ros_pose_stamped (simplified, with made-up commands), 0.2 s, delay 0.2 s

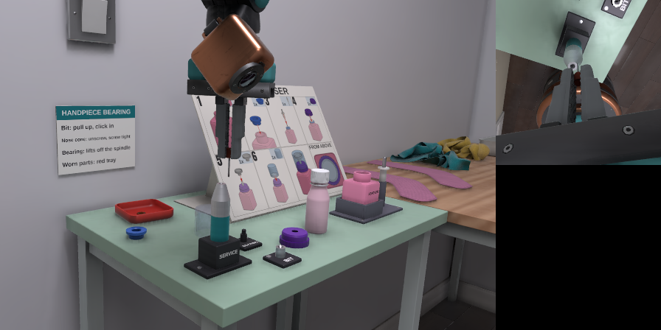R 710 30 171, 0 -1 -100, 25 -97 1, 7. Camera 176 -261 267, 88 43 -19, 45 -89 5
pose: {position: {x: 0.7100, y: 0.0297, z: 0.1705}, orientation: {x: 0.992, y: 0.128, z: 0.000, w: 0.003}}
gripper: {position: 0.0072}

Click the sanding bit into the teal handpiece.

pose: {position: {x: 0.7026, y: 0.0370, z: 0.1700}, orientation: {x: 0.992, y: 0.129, z: -0.001, w: 0.002}}
gripper: {position: 0.0003}
